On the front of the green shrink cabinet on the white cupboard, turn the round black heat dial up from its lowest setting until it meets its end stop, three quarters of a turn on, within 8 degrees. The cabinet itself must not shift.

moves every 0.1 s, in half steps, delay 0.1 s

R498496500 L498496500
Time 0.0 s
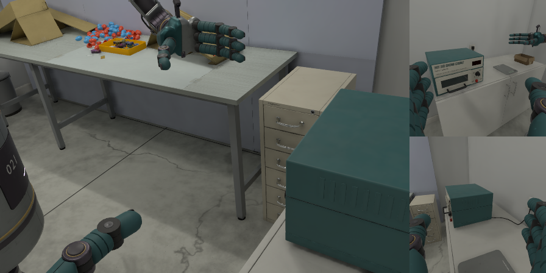C531 R479590324583507556556499417202t500381732i537616735m500616735r463616735e390475280 L488592521542507409409498458202t500620732i537383734m500383734r463383734e390495579

L498496500i500497499r500497499
Li500483493r500483493
Li500472487r500472487
Li500462478r500462478
Li500473482r500473482
Li500481485r500481485
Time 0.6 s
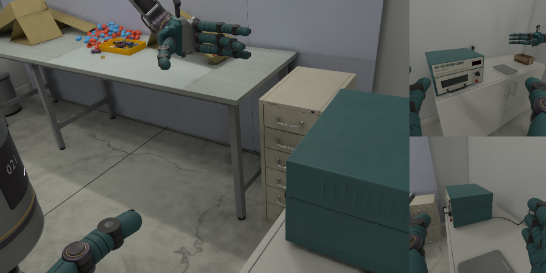C531 R479590324583507556556499417202t500381732i537616735m500616735r463616735e391474280 L489592521542507409409498458202t500620732i537346715m500383734r463346715e390495579

Li500490491r500490491
hold
Lt500499500i500497498m500501500r500497498
L498496498504500502500t500494500m500506500
L499496494509502509500t500488500m500512500
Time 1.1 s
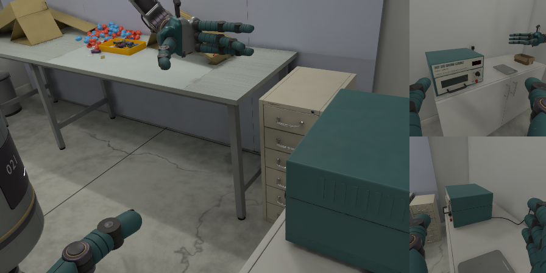C531 R479590324583507556556499417202t500381732i537616735m500616735r463616735e390474280 L489592521542508409409498458202t500618732i537335706m500385735r463335706e390494579

L501494486519502516500t500489500m500512500
L502494480526502520500t500490500m500511500
L502494478530502523500t500493500m500511500
L502494478532500523500t500494500m500511500
L504494478534500523500t500494500m500511500
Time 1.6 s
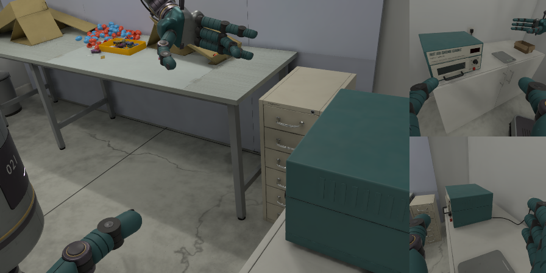C531 R479590324583507556556499417202t500381732i537616735m500616735r463616735e390475280 L489593516537533413410490457170t500603733i537336707m500404735r463336707e393475570

L504494476534498521500t500493499m500511500
L504494474534498521500t500492499m500511500
L502496474536496519500t500492499m500511500
L505494472537494517500t500492500m500512500
L503494472535492517500t500491500m500512500
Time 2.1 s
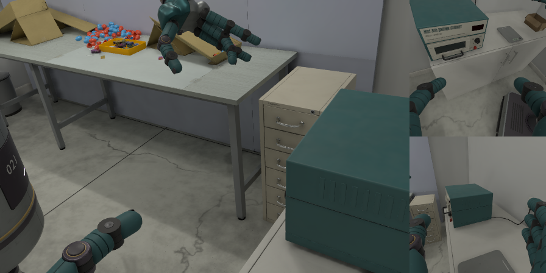C531 R479590324583507556556499417202t500381732i537616735m500616735r463616735e390475280 L491594509532565431415487448140t500591732i537336707m500423735r463336707e394454553

L503496470533492517500t500491500m500512500
L505498470533490515500t500490500m500512500
L505498468533488513500t500490500m500512500
L505498468533486511500t500490500m500512500
L505500464531484509500t500490500m500512500
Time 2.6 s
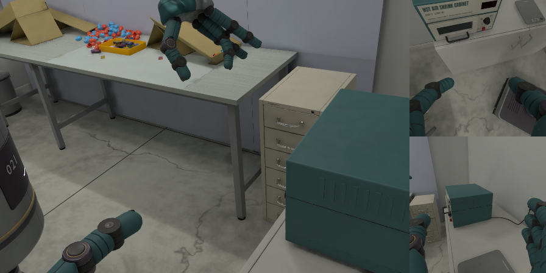C531 R479590324583507556556499417202t500381732i537616735m500616735r463616735e390474280 L493595503530582452423491437112t500579732i537336707m500439735r463336707e394438534

L507502463532484507500t500490500m500512500
L508506459530482505500t500490500m500512500
L508508455528482503500t500489500m500512500e523472404
L508514451524484496500t500488500m500512500e522480412
L511518449523486490500t500488500m500512500
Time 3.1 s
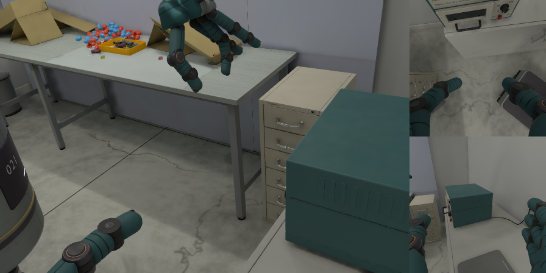C531 R479590324583507556556499417202t500381732i537616735m500616735r463616735e391474280 L496598492535591479436507423076t500563732i537336707m500459735r463336707e398430513

L509524449522492484500t500488500m500505500
L507524448522496478500t500488500m500505500
L505530448522502476500t500488500
L505532448520506474500t500488500
L505536448521510472500t500488500
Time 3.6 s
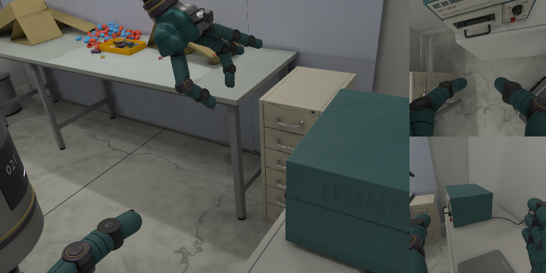C531 R479590324583507556556499417202t500381732i537616735m500616735r463616735e390474280 L499604480551586495441531426055t500548732i537336707m500465735r463336707e404431500

L505538448519514472500t500499499m500502499
L503540446517518471500t500493498i500503502m500513496r500503502
L505542448513518469500t500497500i500500499m500501500r500500499
L503546448509520469500i500499499m500498501r500499499
L503550448505522468500t500497501m500493502
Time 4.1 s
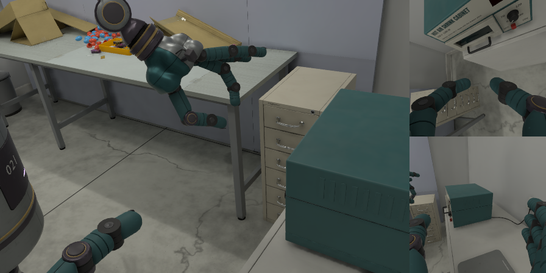C531 R479590324583507556556499417202t500381732i537616735m500616735r463616735e391474280 L503613467571570499443557441043t500540732i537337707m500469734r463337707e421446496

L503550448501524468500t500496499i500501501m500504499r500501501e585620520
L503550448495524467500t500497500i500501501m500498500r500501501
L502550452491524469500
L502550452487524471500i500499499m500496501r500499499
L504548454482526472500
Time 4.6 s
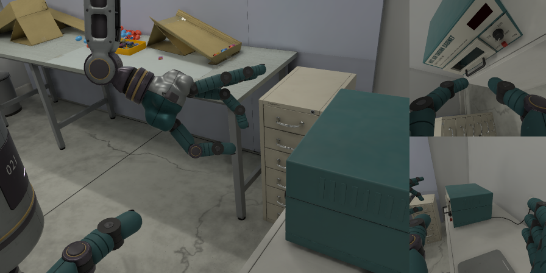C531 R479590324583507556556499417202t500381732i537616735m500616735r463616735e390474280 L505625453585549483449570451042t500537732i537336707m500466734r463336707e439475499

L502548456480526474500
L502548460478526476500
L501546462476528478500
L503542466476526482500
L503538470477524484500
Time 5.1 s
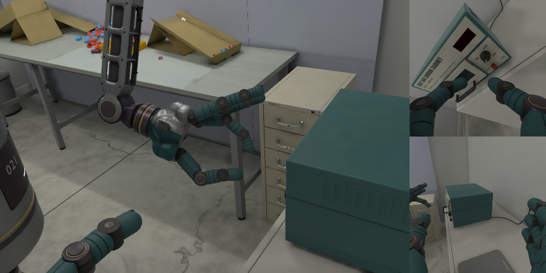C531 R479590324583507556556499417202t500381732i537616735m500616735r463616735e390474280 L507635441586527457452572449043t500537732i537336707m500465735r463336707e446505507

L500530476483518488500
L497522486489514493500
L497510494
hold
hold
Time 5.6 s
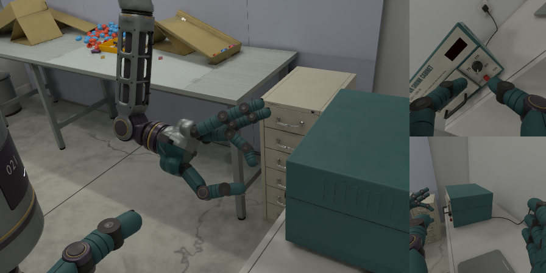C531 R479590324583507556556499417202t500381732i537616735m500616735r463616735e390474280 L507640437583517446451570447043t500537732i537336707m500465735r463336707e447517510

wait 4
L498496502
L498494502
hold
L498496502
hold
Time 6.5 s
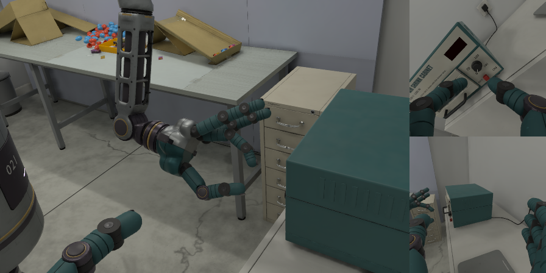C531 R479590324583507556556499417202t500381732i537616735m500616735r463616735e390474280 L507640437583518446451570448043t500537732i537336707m500465735r463336707e447517510

L500498500498500498500
L511504495495502493500
L523512488493502489500
L538518481489502485500e503576484
L546518476489500483500e504578474
L551516470491500485500
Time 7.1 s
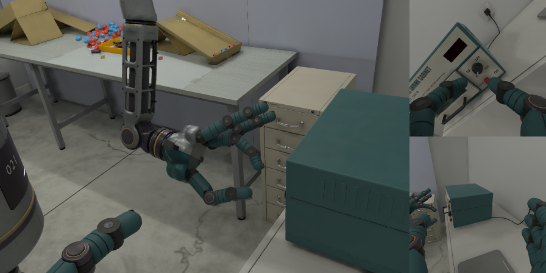C531 R479590324583507556556499417202t500381732i537616735m500616735r463616735e391474280 L515643433583505444457571444043t500537732i537336707m500465735r463336707e448530507

L549512470493500489500
L547502472
L540500476498498498500t500497500m500503500
L532496479t500496499i500501501m500506498r500501501
L524496482t500490497i500509508m500517495r500509508
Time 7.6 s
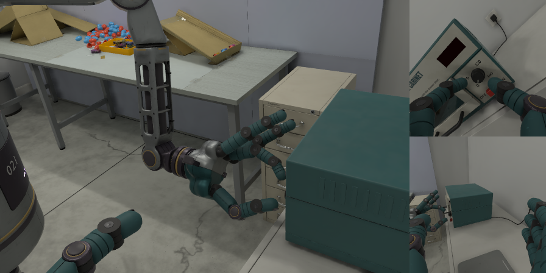C531 R479590324583507556556499417202t500381732i537616735m500616735r463616735e390474280 L527645426583498444462571441039t500535732i537336707m500468734r463336707e448539503

L515496487t500496500i500499500m500504500r500499500
L509496495t500497501m500501502
Lt500499502m500493503
L500496500502500500500t500497501m500496501
Lt500496500
